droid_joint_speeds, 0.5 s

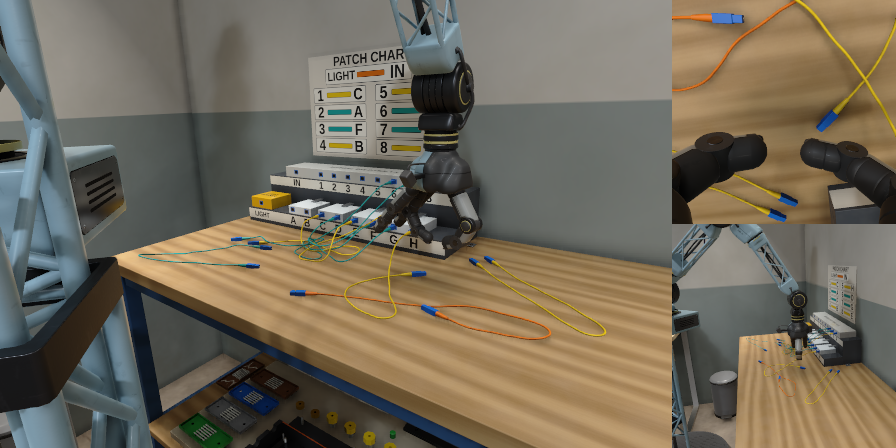R joints 78 46 15 104 -20 32 -77, 322 -602 87, 1 0 -100, 89 45 0, 25, tips 0 -25 158, 30 124 157, 0 23 160, -30 125 157. Torso joints 596. Base. Camera -366 -271 347, 94 -19 -28, -21 -98 -4

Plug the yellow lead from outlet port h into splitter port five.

[-0.22, 0.09, 0.00, -0.06, -0.06, -0.01, 0.07, 0.84, 0.000, 0.000, 0.000, 0.000, 0.000, 0.000, 0.000, 0.000, 0.000, 0.000, 0.000, 0.000, 0.000, 0.000, 0.000, 0.000]
